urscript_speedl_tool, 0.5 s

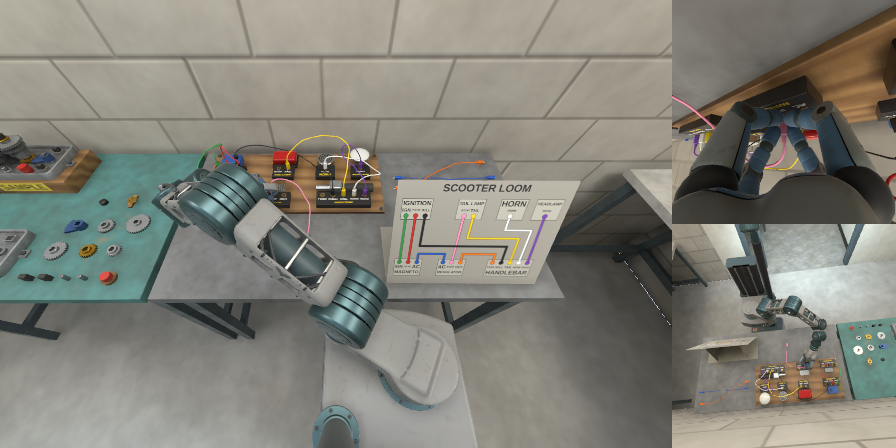R -224 630 541, 37 74 56, -28 -49 83, 14, tips 0 -14 155, 13 0 154, 0 18 157, -19 0 157. Base. Head 2 56. Camera 1536, 0 83 56, 100 0 0

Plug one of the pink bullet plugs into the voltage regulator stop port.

speedl(in_tool([0.008, -0.008, 0.012, 0.00, 0.00, 0.00]), a=5)
rq_move(255)
set_thumb([0.000, 0.043, -0.025])
set_index([-0.061, 0.000, -0.041])
set_middle([0.000, -0.063, -0.049])
set_ring([0.063, 0.000, -0.048])
set_base([0.000, 0.000, 0.000])
set_head([0.00, 0.00])
